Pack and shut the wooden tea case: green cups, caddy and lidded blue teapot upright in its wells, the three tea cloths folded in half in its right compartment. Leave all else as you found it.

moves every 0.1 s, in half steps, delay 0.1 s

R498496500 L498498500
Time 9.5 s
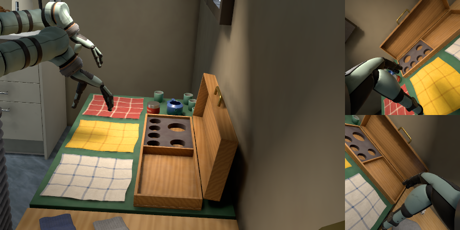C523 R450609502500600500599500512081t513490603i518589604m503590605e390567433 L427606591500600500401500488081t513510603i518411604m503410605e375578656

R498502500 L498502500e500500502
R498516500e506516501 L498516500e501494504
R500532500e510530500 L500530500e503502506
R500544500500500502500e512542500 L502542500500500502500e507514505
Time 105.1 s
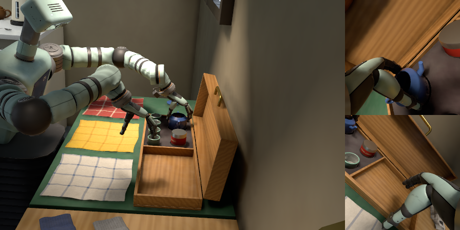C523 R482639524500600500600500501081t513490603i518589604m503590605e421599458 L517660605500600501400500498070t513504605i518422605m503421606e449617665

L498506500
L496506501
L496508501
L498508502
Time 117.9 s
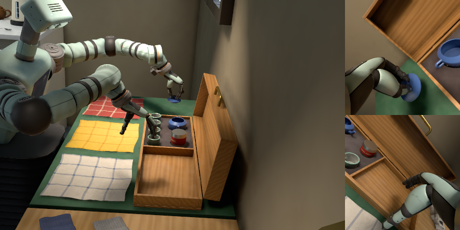C523 R482639524500600500600500501081t513490603i518589604m503590605e422599458 L512649635500600500400500498007t513472605i518453606m504452605e435611687

L504494437
L504496437
L506496434
L508496436
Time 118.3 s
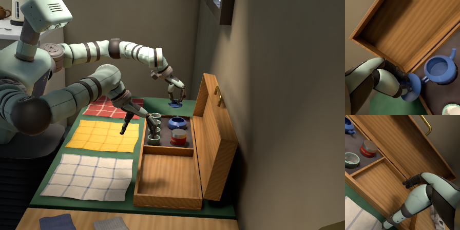C523 R482639524500600500600500501081t513490603i518589604m503590605e421599458 L514648620500600500400500498007t513472605i518453606m504452605e442611677

L506496436
L506500438
L506508448
L503516465
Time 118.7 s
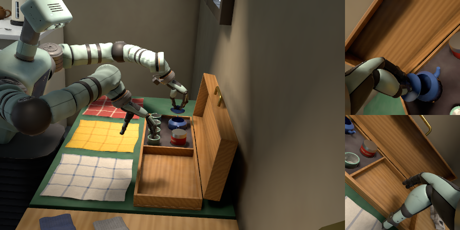C523 R482639524500600500600500501081t513490603i518589604m503590605e421599458 L516649607500600500400500498007t513472605i518453606m504452605e448612667

L499516482
L497514496
hold
hold
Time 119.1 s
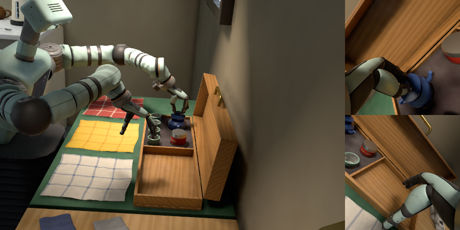C523 R482639524500600500600500501081t513490603i518589604m503590605e421599458 L516653604500600500400500498007t513472605i518453606m504452605e449613665

hold
hold
hold
L498498502
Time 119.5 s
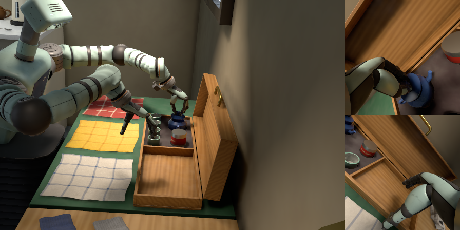C523 R482639524500600500600500501081t513490603i518589604m503590605e421599458 L516653604500600500400500498007t513472605i518453606m504452605e449613665

L499498504
hold
hold
hold
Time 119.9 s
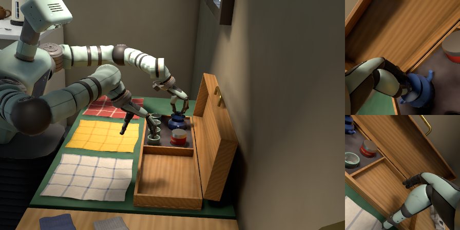C523 R482639524500600500600500501081t513490603i518589604m503590605e421599458 L516653605500600500400500498007t513472605i518453606m504452605e449614665

hold
L496498501
L496502501
L496504501
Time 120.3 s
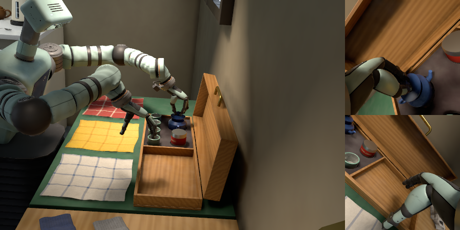C523 R482639524500600500600500501081t513490603i518589604m503590605e421599458 L516654605500600500400500498007t513472605i518453606m504452605e449614665

L498504500
L498506502
L496506503t501493498i499504498
L496504503
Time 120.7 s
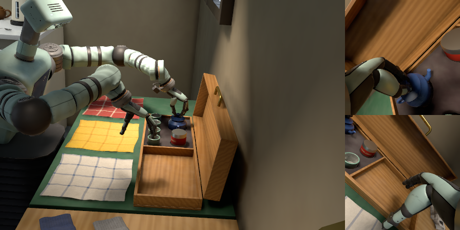C523 R482639524500600500600500501081t513490603i518589604m503590605e421599458 L516656605500600500400500498007t513472605i518453605m504452605e449615666

L498504500
L498506500
L498506500
L498502500
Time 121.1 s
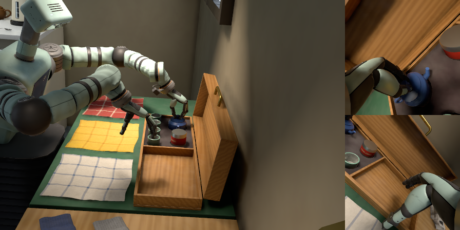C523 R482639524500600500600500501081t513490603i518589604m503590605e421599458 L516657605500600500400500498007t514472605i518453605m504452605e449616665

hold
L498500502t500492498
Lt501491497i500505498
Lt501490497
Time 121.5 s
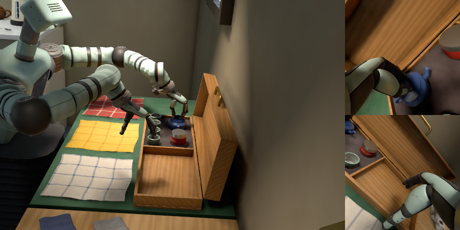C523 R482639524500600500600500501081t513490603i518589604m503590605e421599458 L516657605500600500400500498007t514472605i518453605m504452605e449616665

hold
L498498502t500490497
hold
hold
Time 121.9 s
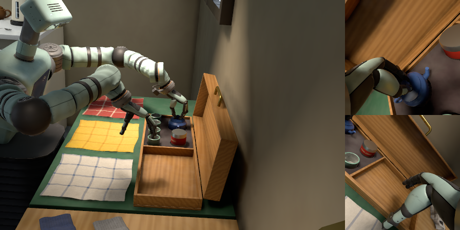C523 R482639524500600500600500501081t513490603i518589604m503590605e422599458 L516657605500600500400500498006t514472604i518454605m504452605e449616665

hold
Lt500494498i499503499m500502499
L498498500t500499500i500501500m500501500
Lt500501500i500499500m500499500
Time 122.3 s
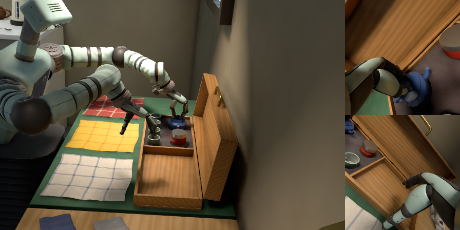C523 R482639524500600500600500501081t513490603i518589604m503590605e421599458 L516657605500600500400500498007t514472604i518453605m504452605e449616665

Lt500502500i500498500m500498500
Lt500502500i500497500m500497500
Lt500503500i500497500m500497500
Lt500507500i500490500m500490500
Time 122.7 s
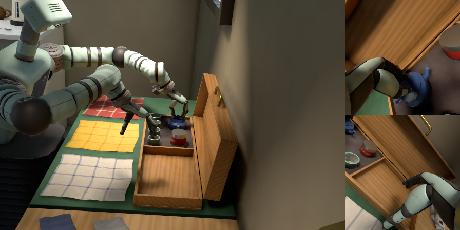C523 R482639524500600500600500501081t513490603i518589604m503590605e421599458 L516657605500600500400500498011t514475605i518451605m504450605e449616665

Lt499512500i500482500m500486500
Lt499511500i500479500m500483500
Li500489500m500485500
Li500497500m500495500
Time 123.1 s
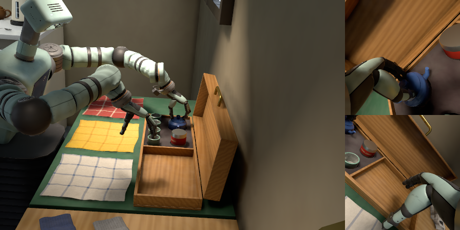C523 R482639524500600500600500501081t513490603i518589604m503590605e421599458 L516658605500600500400500498041t513486605i518432605m504433605e449616665

Li500502500m500501500
hold
hold
hold
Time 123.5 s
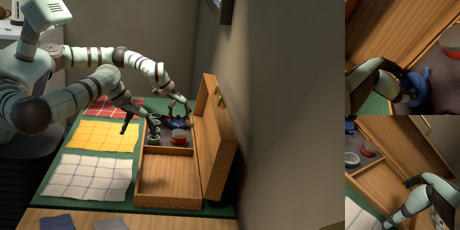C523 R482639524500600500600500501081t513490603i518589604m503590605e421599458 L516657605500600500400500498041t513487605i518434605m504434605e449616665

hold
hold
hold
L496494501
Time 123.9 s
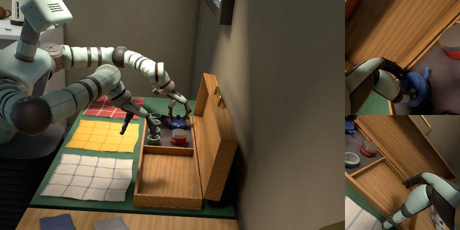C523 R482639524500600500600500501081t513490603i518589604m503590605e421599458 L516657605500600500400500498041t513487605i518434605m504434605e449616665

L496490501
L498484502
L498476502
L496470501
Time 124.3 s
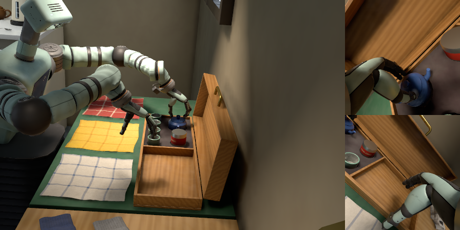C523 R482639524500600500600500501081t513490603i518589604m503590605e421599458 L516654605500600500400500498041t513487605i518434605m504434605e449614666

L496466501
L498468500
L498476500
L498484500
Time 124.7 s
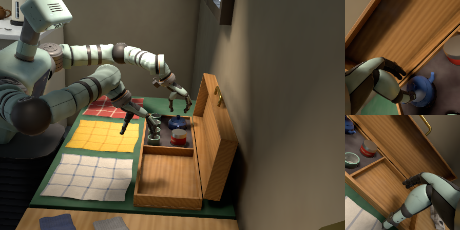C523 R482639524500600500600500501081t513490603i518589604m503590605e421599458 L516649605500600500400500498041t513487605i518434605m504434605e449611665

L498490502
hold
hold
hold
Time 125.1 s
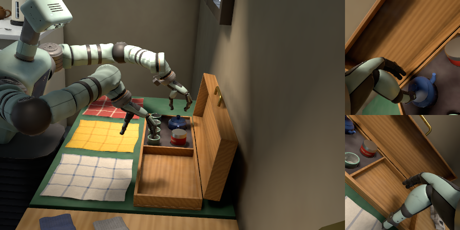C523 R482639524500600500600500501081t513490603i518589604m503590605e421599458 L516648605500600500400500498041t513487605i518434605m504434605e449611665

R496488501e502496502 L496488501e499496494
R496472501500500498500e499480504 L496470501e494486491
R494456501e495464505 L494454501500502498500e488472488
R492448501e493454507 L492448501e486462486
